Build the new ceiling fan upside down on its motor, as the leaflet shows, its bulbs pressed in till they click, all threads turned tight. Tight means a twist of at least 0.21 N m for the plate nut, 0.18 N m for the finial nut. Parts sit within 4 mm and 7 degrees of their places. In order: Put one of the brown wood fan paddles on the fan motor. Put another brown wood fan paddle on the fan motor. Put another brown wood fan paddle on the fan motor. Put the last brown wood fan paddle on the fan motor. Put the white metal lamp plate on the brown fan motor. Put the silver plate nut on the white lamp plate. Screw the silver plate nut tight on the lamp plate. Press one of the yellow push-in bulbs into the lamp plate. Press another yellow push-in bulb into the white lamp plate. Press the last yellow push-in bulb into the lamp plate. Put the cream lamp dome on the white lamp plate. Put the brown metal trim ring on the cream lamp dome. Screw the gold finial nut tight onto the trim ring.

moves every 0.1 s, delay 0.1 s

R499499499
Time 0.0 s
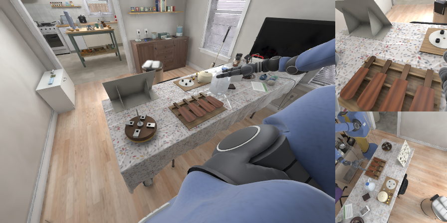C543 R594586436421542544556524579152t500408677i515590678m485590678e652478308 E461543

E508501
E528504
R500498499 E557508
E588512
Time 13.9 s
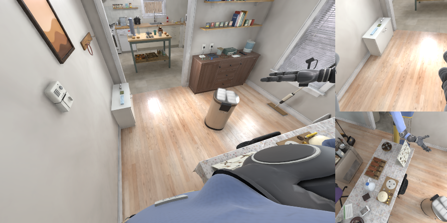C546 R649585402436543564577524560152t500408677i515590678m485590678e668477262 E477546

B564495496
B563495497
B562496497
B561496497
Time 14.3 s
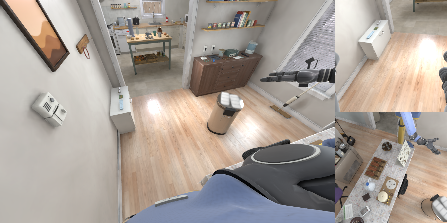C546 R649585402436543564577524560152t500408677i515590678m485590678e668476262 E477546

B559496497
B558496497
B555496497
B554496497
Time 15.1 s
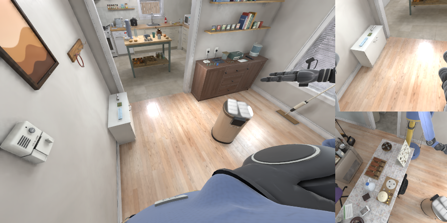C546 R649585402436543564577524560152t500408677i515590678m485590678e668476262 E477546

B541497498
B538497498
B536497498
B532498498
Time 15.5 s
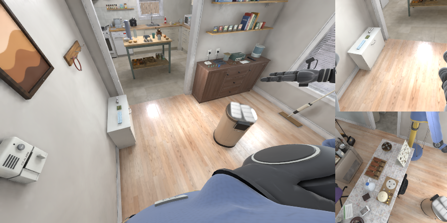C546 R649585402436543564577524560152t500408677i515590678m485590678e668476262 E477546

B528498498
B525498498
B522499499
B519499499
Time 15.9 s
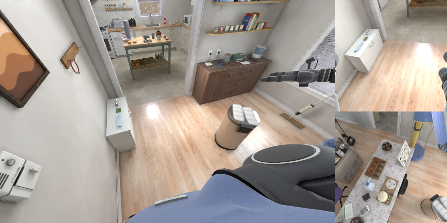C546 R649585401436543564577524560152t500408677i515590678m485590678e668476262 E477546

B515499499
B512499500
B508499500
B504500499
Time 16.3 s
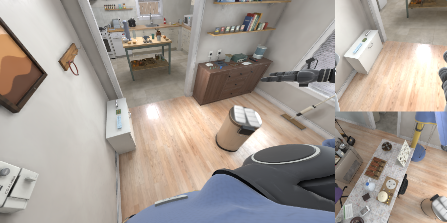C546 R649585402436543564577524560152t500408677i515590678m485590678e668476262 E477546

B502500499
B503500497
B506500493
B509500488
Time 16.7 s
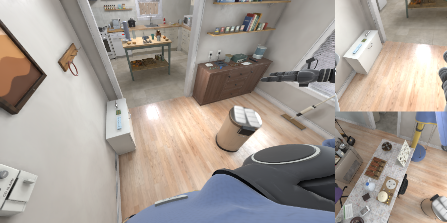C546 R649585402436542564577524560152t500408677i515590678m485590678e668476262 E477546

B513499484
B517499480
B520499476
B523499472
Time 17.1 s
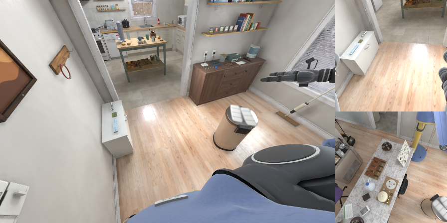C546 R649585402436542564577524560152t500408677i515590678m485590678e668477263 E477546

B526498468
B529498465
B532498461
B535498457
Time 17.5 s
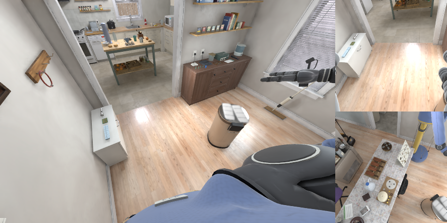C546 R649585402436542564577524560152t500408677i515590678m485590678e668477263 E477546

B538497454
B541497451
B543497447
B546496444
